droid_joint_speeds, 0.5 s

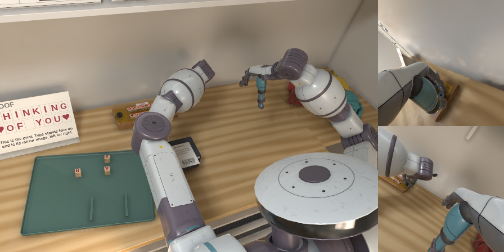R joints 107 55 -40 117 -116 101 -135, 720 -283 245, 0 0 -100, 100 0 0, 119, tips 21 -14 152, 30 130 154, 6 130 155. L joints 129 3 -97 56 61 -101 112, 953 -28 48, 1 2 -100, -48 -88 -2, 18, tips 22 -39 153, 34 -77 155, 9 -77 155. Torso joints 277. Base. Camera -13 418 1018, 60 -35 -72, -39 -91 12

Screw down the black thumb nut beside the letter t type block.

[0.00, 0.00, 0.00, 0.00, 0.00, 0.00, 0.00, 0.00, 0.000, 0.000, 0.000, 0.000, 0.000, 0.000, 0.000, 0.000, 0.000, 0.04, 0.53, -0.01, 0.67, -0.03, 1.12, -1.47, 0.98, 0.000, -0.006, -0.002, -0.001, 0.001, -0.002, 0.000, 0.000, 0.000, -0.001, 0.000, 0.000, 0.000]
